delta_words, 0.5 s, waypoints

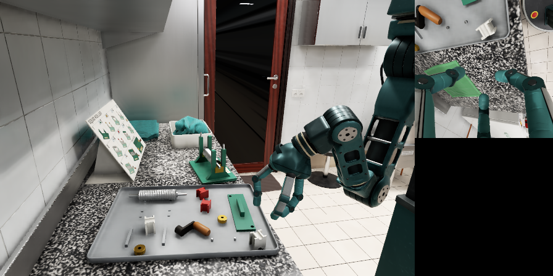R 159 357 511, -32 92 -24, 75 9 -66, 51, tips 0 -43 152, 25 15 153, -26 15 152. Base. Camera 1358, 0 33 94, 100 -1 0

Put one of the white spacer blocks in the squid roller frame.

R right 17 down 84 away 48 tipnear 11 cw 27 tipleft 7 open 1i500501500m500500500 B500500500
